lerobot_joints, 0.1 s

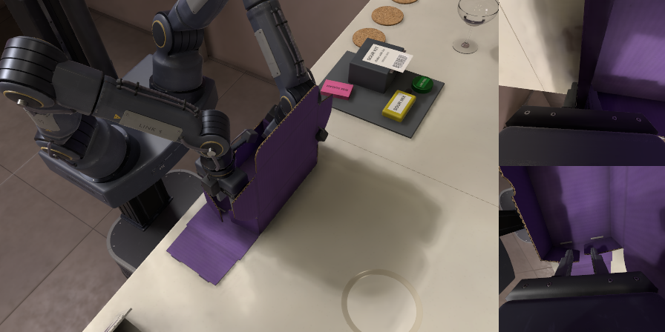R joints -14 30 5 105 -27 55 -46, 435 -114 80, 1 0 -100, 99 -13 1, 34. L joints -17 46 -6 95 -14 71 23, 397 130 24, -42 9 -90, -4 -100 -8, 16. Torso joints 494. Base. Camera 862 -509 940, -40 46 -79, 82 56 -10
{"right_j1.pos": -14.1, "right_j2.pos": 30.3, "right_j3.pos": 5.0, "right_j4.pos": 104.7, "right_j5.pos": -27.2, "right_j6.pos": 54.5, "right_j7.pos": -46.4, "right_grip.pos": 31, "left_j1.pos": -17.1, "left_j2.pos": 45.5, "left_j3.pos": -6.3, "left_j4.pos": 94.8, "left_j5.pos": -13.9, "left_j6.pos": 71.2, "left_j7.pos": 23.0, "left_grip.pos": 15, "t1.pos": 493.9, "forward.pos": 0.0, "left.pos": 0.0, "turn_left.pos": 0.0}

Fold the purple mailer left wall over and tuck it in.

{"right_j1.pos": -14.0, "right_j2.pos": 30.5, "right_j3.pos": 5.0, "right_j4.pos": 104.5, "right_j5.pos": -27.1, "right_j6.pos": 54.6, "right_j7.pos": -46.5, "right_grip.pos": 31, "left_j1.pos": -16.4, "left_j2.pos": 46.8, "left_j3.pos": -6.4, "left_j4.pos": 94.3, "left_j5.pos": -13.9, "left_j6.pos": 70.8, "left_j7.pos": 22.6, "left_grip.pos": 15, "t1.pos": 493.3, "forward.pos": 0.0, "left.pos": 0.0, "turn_left.pos": 0.0}
